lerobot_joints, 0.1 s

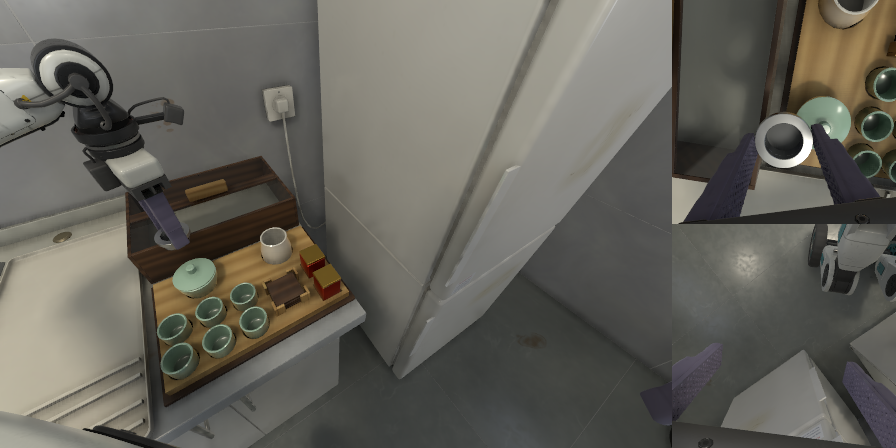R joints 6 110 19 135 121 -92 48, 270 -320 1000, 0 0 -100, 0 100 0, 128. L joints 83 75 -69 108 -88 104 7, 403 393 935, 0 1 -100, -45 -89 -1, 58. Torso joints 300. Base. Camera 150 19 1273, 70 17 -69, 23 -97 0
{"right_j1.pos": 6.0, "right_j2.pos": 109.6, "right_j3.pos": 18.5, "right_j4.pos": 135.3, "right_j5.pos": 121.1, "right_j6.pos": -92.5, "right_j7.pos": 48.3, "right_grip.pos": 100, "left_j1.pos": 83.3, "left_j2.pos": 74.7, "left_j3.pos": -69.3, "left_j4.pos": 108.4, "left_j5.pos": -87.7, "left_j6.pos": 104.4, "left_j7.pos": 6.8, "left_grip.pos": 45, "t1.pos": 300.1, "forward.pos": 0.0, "left.pos": 0.0, "turn_left.pos": 0.0}

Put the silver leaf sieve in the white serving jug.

{"right_j1.pos": 6.0, "right_j2.pos": 109.5, "right_j3.pos": 18.5, "right_j4.pos": 135.3, "right_j5.pos": 121.1, "right_j6.pos": -92.5, "right_j7.pos": 48.2, "right_grip.pos": 100, "left_j1.pos": 83.7, "left_j2.pos": 65.8, "left_j3.pos": -69.2, "left_j4.pos": 106.3, "left_j5.pos": -88.6, "left_j6.pos": 105.4, "left_j7.pos": 12.4, "left_grip.pos": 37, "t1.pos": 300.1, "forward.pos": 0.0, "left.pos": -0.1, "turn_left.pos": 0.0}
